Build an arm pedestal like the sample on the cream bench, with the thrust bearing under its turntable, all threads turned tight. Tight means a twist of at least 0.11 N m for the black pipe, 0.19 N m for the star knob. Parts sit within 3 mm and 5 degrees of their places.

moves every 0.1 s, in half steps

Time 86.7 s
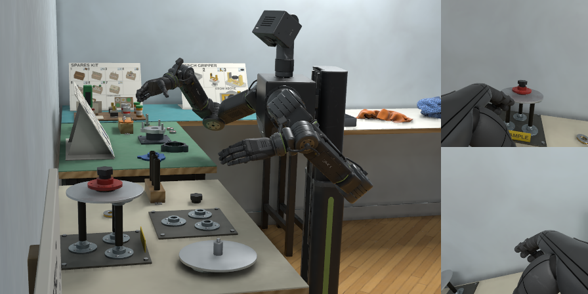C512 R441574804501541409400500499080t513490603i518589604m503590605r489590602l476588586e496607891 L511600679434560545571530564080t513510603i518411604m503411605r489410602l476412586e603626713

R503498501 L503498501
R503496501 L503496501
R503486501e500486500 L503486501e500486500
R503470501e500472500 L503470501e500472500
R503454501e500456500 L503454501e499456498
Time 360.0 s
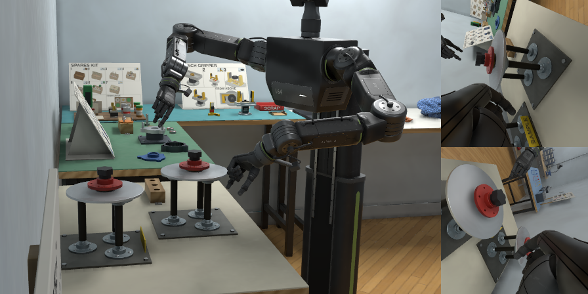C512 R452587746452587485529500404045t512500604i513578606m505537562r492534555l482533550e467525845 L512615655449582474545500411036t512494604i513428605m505463562r492466556l482467550e613568667

hold
hold
hold
hold
hold
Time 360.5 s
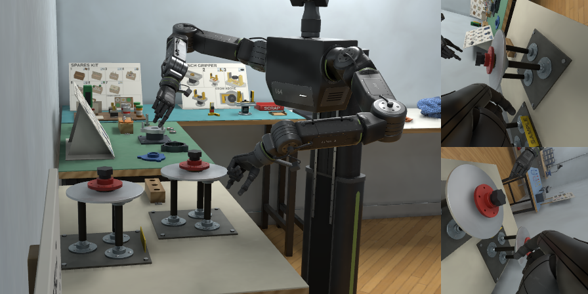C512 R452587746452587485529500404045t512500604i513578606m505537562r492534555l482533550e467525845 L512615655449582474545500411036t512494604i513428605m505463562r492466556l482467550e613568667

done
